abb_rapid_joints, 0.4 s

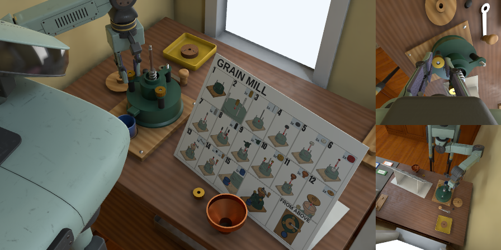R joints -72 104 75 108 72 99 89, 660 124 147, 0 0 -100, 79 -62 0, 26. Torso joints 613. Base. Camera -173 -460 1004, 61 30 -73, 44 -90 -1
MoveAbsJ [-72.4,103.7,75.4,108.3,72.2,98.9,89.0], vmax, fine, tool0;
g_MoveTo 26.4;
Set_torso [613.0];
Set_base [0.0,0.0,0.0];

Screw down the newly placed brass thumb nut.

MoveAbsJ [-71.8,101.6,74.0,108.1,73.6,101.3,146.4], vmax, fine, tool0;
g_MoveTo 17.0;
Set_base [0.2,0.2,0.0];
